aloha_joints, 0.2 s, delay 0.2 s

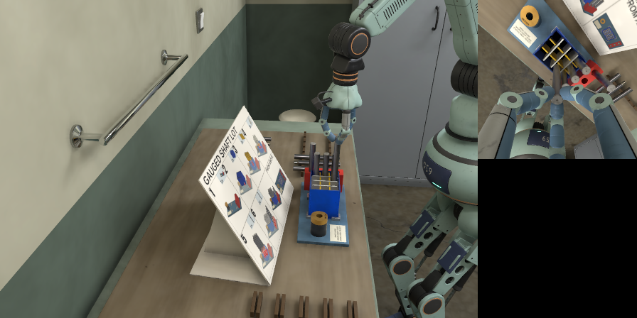R joints -14 14 105 -3 53 110, 442 110 238, 3 0 -100, -8 -100 0, 10, tips 0 -13 146, 11 6 146, -12 6 146. Torso joints 280. Base. Camera 873 1106 750, -15 -87 -47, -98 18 -3
[-0.250, 0.242, 1.825, -0.055, 0.920, 1.928, 0.07, 0.000, -0.013, 0.146, 0.011, 0.006, 0.146, -0.012, 0.006, 0.146, 0.280, 0.000, 0.000, 0.000]

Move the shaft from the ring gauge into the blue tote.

[-0.245, 0.327, 1.892, -0.062, 0.767, 1.934, 0.08, 0.000, 0.007, 0.135, -0.016, -0.008, 0.127, 0.014, -0.009, 0.127, 0.280, 0.000, 0.000, 0.000]
